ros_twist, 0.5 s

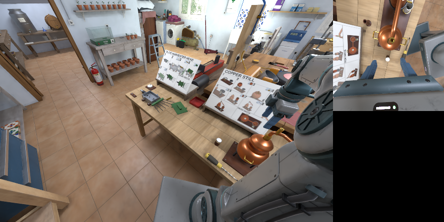R 399 -192 327, 0 -2 -100, -96 28 0, 64. Base. Camera 3 167 690, 70 15 -70, 21 -98 0

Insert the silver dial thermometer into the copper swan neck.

twist: {linear: {x: 0.070, y: 0.114, z: -0.191}, angular: {x: 0.00, y: 0.00, z: 0.62}}
gripper: {position: 0.064}
cmd_vel: {linear: {x: 0.000, y: 0.000}, angular: {z: 0.000}}
